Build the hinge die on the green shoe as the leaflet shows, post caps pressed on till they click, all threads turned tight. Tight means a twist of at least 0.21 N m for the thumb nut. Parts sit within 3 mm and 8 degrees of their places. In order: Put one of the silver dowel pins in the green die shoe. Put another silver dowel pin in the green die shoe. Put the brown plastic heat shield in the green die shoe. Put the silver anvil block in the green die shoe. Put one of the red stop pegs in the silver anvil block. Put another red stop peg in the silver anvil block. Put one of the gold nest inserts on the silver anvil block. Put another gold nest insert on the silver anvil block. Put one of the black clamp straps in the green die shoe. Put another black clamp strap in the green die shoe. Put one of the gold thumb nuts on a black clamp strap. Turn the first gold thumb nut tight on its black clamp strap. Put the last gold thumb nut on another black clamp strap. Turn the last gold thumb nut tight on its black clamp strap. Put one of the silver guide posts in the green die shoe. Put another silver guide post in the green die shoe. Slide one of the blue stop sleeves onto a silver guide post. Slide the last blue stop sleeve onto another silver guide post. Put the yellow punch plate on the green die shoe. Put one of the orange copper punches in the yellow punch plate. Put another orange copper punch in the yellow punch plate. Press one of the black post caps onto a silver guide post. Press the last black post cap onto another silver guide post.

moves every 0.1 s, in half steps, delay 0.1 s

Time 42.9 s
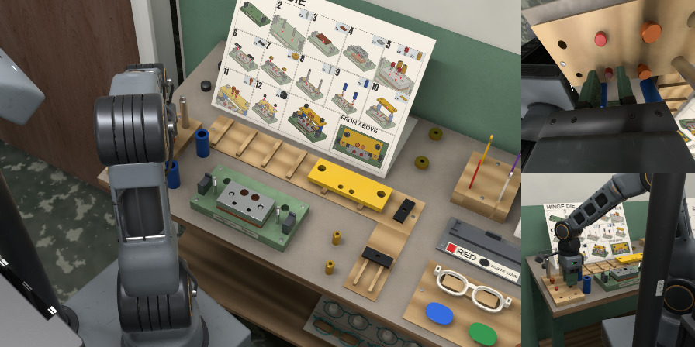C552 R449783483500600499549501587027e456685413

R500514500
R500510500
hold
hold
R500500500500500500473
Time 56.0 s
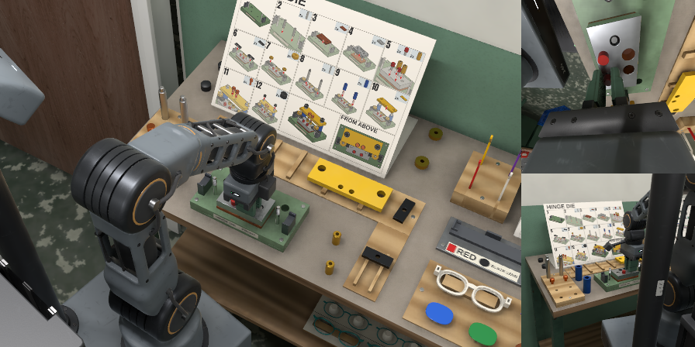C552 R496778445499600499549501587012e457682386

R500508500
R500506500
hold
hold
R500500500
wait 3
R500500500500500500510
R500500500500500500509
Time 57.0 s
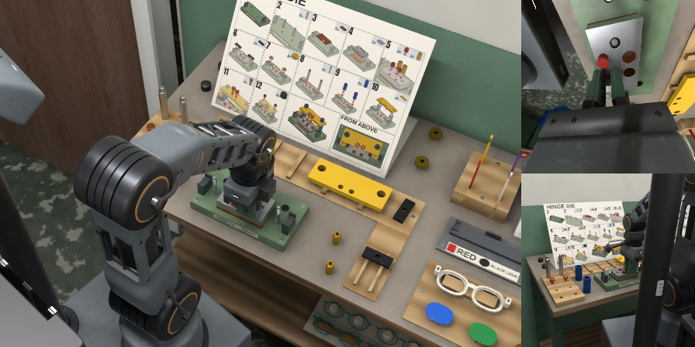C552 R496779445499600499549501587012e457681387

hold
hold
R500494500
R501476498
R507460495500506500500
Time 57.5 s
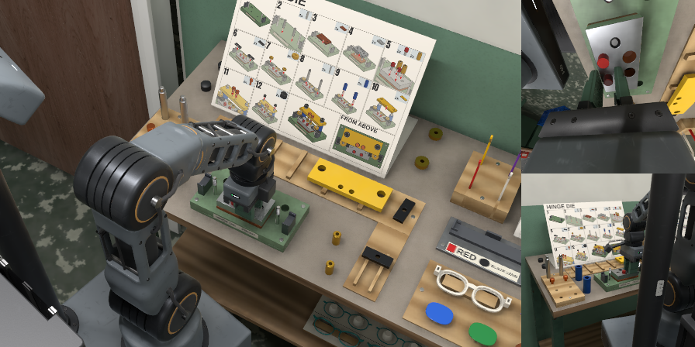C552 R496778445499600499549501587021e457681386

R519454487500516500500
R531458479500524500508
R542470472500530500500
R544484469498536499500
R545494468498538499500
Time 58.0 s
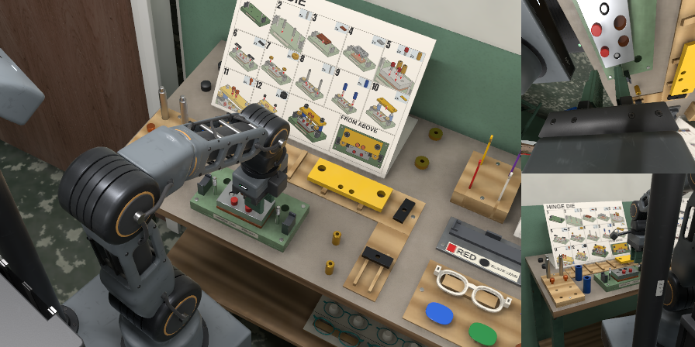C552 R501769441499600500560500580021e453682382

R545500468500536500500
R547504469500536500500
R546506470498536499500
R546508470498536499500
R545512468498536499500
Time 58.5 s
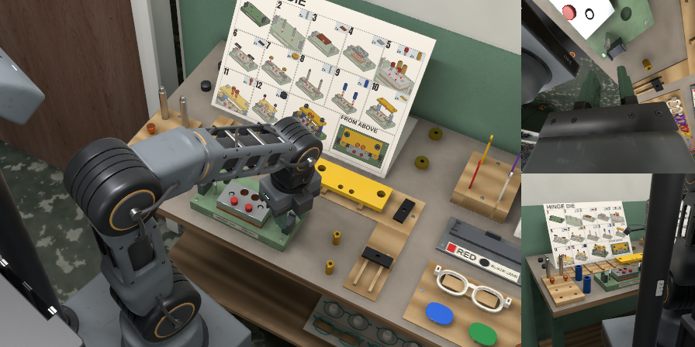C552 R515768432499600500586501551029e454682386

R545516468500536500500
R547520469500536500500
R547524469498536499500
R543528471498534499500
R536532475500528500500
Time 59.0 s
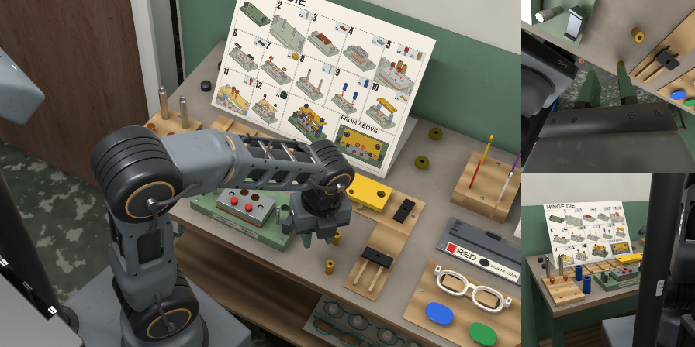C552 R528773423499600500598501519029e462681391

R528532482501522498500
R517530489500514497500
R508524494498506499500
R503512497
hold
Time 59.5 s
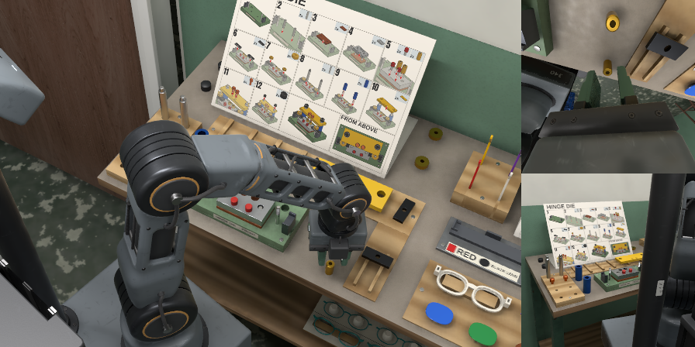C552 R534781419499600500600501501029e470682393

hold
hold
R498512499
R497522497
R497524497
